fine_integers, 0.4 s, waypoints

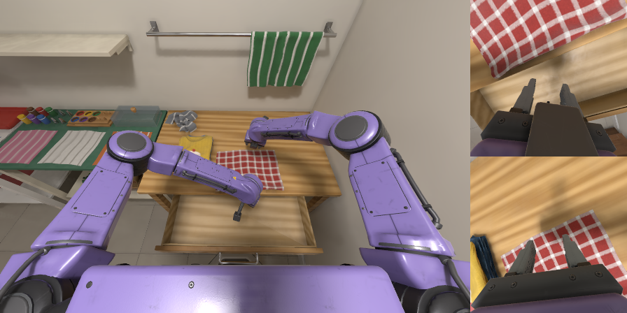R 661 -94 903, 42 0 -91, -25 -96 -11, 55. L 382 -43 866, 21 -1 -98, -55 -83 -11, 51. Base. Head 0 54. Camera 123 0 1547, 58 0 -81, 0 -100 0
66116,-9392,90314,-29858,4123,-6488,5456,38222,-4287,86615,-29352,9043,-3150,5089,0,0,0,6,9511

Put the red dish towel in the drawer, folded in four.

66954,-7508,88258,-30342,1712,-6946,5456,43962,-5672,87078,-30768,3620,-3694,5089,1,0,2,30,9502
